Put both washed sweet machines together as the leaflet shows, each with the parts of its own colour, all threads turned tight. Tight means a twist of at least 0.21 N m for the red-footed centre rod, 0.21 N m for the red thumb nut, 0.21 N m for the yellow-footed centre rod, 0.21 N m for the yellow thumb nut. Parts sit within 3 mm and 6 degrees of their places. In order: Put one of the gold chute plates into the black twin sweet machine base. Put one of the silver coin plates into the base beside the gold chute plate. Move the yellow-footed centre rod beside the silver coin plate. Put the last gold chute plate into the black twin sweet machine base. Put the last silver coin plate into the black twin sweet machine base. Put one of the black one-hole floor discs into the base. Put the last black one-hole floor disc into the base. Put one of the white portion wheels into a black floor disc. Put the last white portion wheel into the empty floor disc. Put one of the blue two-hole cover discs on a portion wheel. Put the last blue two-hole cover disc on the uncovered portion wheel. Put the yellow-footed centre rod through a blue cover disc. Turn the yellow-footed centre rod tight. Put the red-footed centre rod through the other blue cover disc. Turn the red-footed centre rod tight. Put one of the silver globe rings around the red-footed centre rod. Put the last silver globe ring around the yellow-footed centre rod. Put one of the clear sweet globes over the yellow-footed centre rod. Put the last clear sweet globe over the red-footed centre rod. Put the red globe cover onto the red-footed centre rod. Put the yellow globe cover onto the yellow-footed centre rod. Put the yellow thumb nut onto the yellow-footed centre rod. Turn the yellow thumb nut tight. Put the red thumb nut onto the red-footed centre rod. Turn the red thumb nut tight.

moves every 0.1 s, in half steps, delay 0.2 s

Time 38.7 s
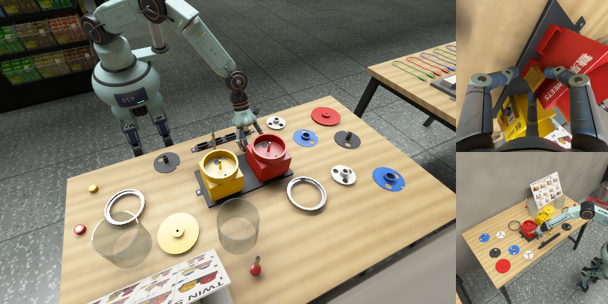C549 R517665399520587454535450421046t500467647i526516646m474516646e444555456

Ri499503500m501503500
Ri500503500m500503500
Ri501503501m499503501
Ri502503501m499503501
Rm498503501
Ri503503501m498503501
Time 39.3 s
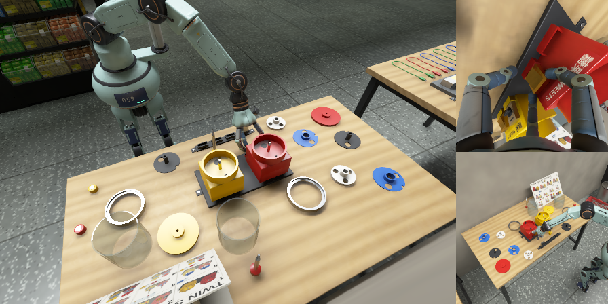C549 R517665399520587455535450421051t500464647i527518645m473518645e444555456

Ri504503501m497503501
R501498498m496503501
R501490498i505503501
R501478498i505503502m496504502
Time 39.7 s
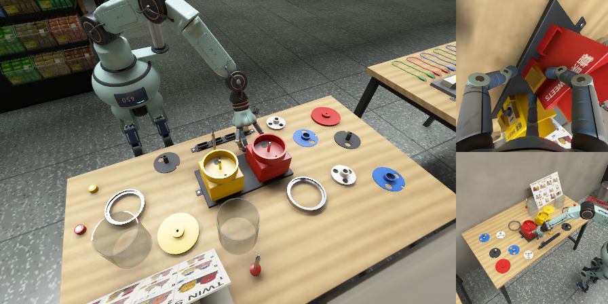C549 R517665399520587454535450421052t500464647i528518645m472518646e444555456

R500464500m497504501
R498454509
R497444532
R492442560i500501500m499501500
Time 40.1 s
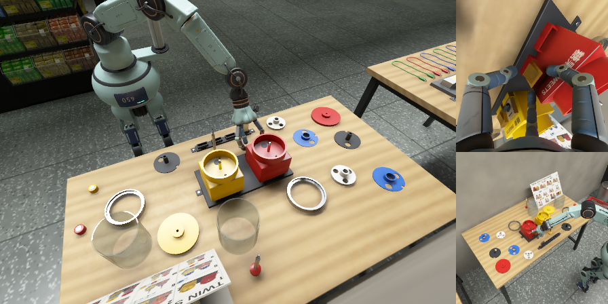C549 R517661399520587454535450421057t500464647i532518647m468518647e443551456

R487448585i499498499m500498500
R485464600501502502500m501497500
R484484604
R483502601498502501500
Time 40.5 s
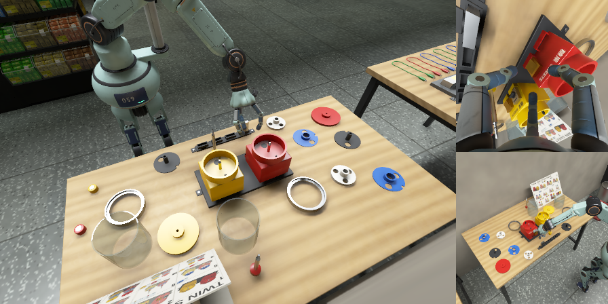C549 R515649411521586454535450421059t500464647i533520647m467521647e440539463

R487526577
R494544550
R496540524
R498528509
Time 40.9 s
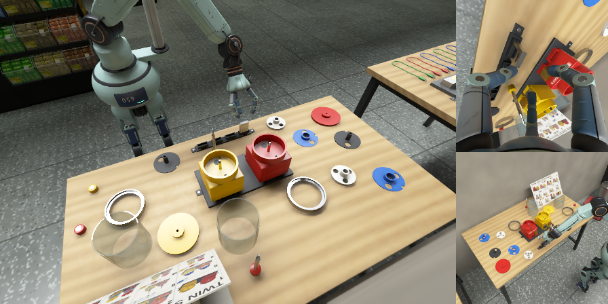C549 R512649432520586453534449421057t500464647i532518647m468518647e440533473

hold
R500504500
hold
hold
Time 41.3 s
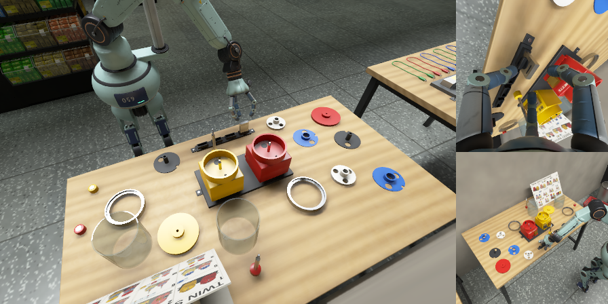C549 R512655435520586453534449421057t500464647i532518647m468518647e443536474

hold
R500510500
R500520500
R500530500502500499500
R501536502
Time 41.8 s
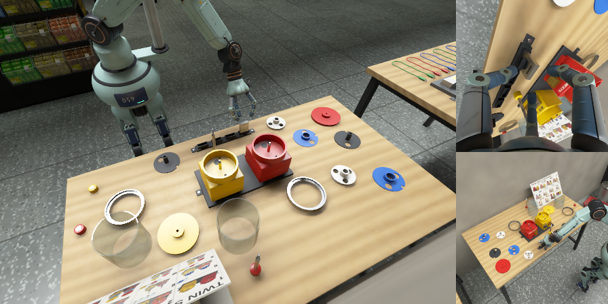C549 R512656435520586453534449421057t500464647i532518647m468518647e443537474

R498532501
R500522500
R500510500
hold
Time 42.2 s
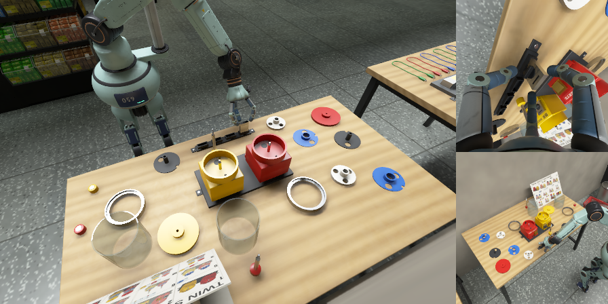C549 R512663435520587454534450420057t500464647i532518647m468518647e446541473

hold
Rt500505500i496498500m505497500
hold
Rt500505500i496498500m505497500
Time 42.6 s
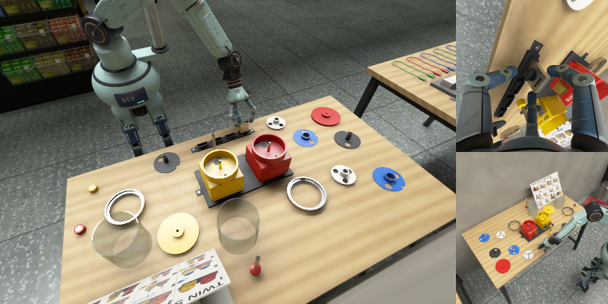C549 R512664435520586454534450420057t500464647i532518647m468518647e446542473

Rt500504500i496498500m504498500
Rt500503500i496498500
Rt500502499i497498499m504498498
Rt500504498i493496497m508495496
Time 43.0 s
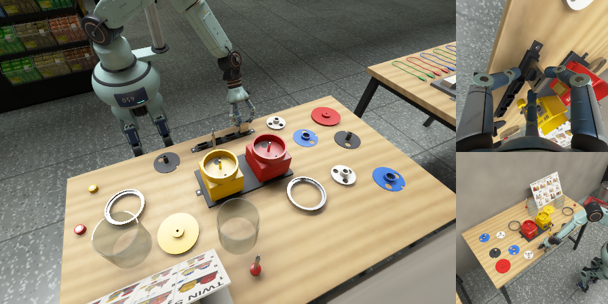C549 R512664435520586454534450420045t500471647i528516647m473515647e446542473

Rt500507497i490494496m512494495
Rm511495496
hold
Rt500501500
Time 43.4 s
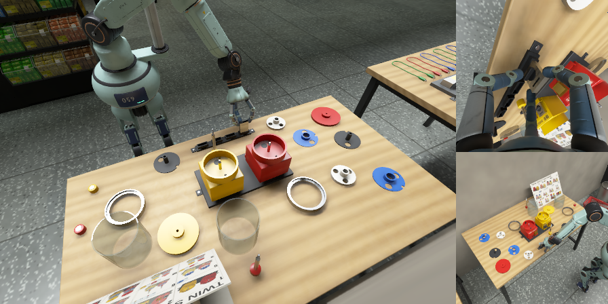C549 R512664435520586454534450420039t500475645i527513646m475512646e446542473

Ri490498497
R500492500
R502478499
R507460494
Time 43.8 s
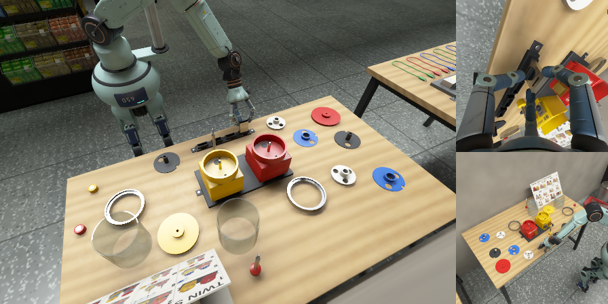C549 R512664435520586454534450420036t500478644i526512645m475511645e446542473

R514452483
R534456459
R554468435
R564484419
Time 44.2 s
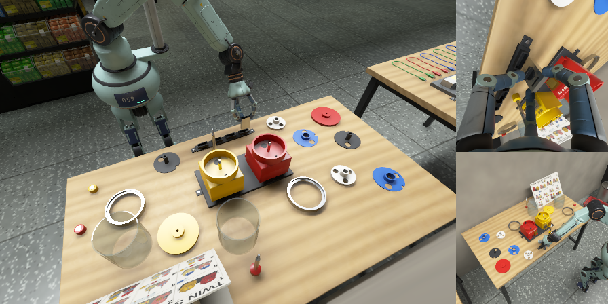C549 R514656433520586454534450420036t500478644i527512645m475510645e444538473

R562498411
R553506418
R544510429
R526516453
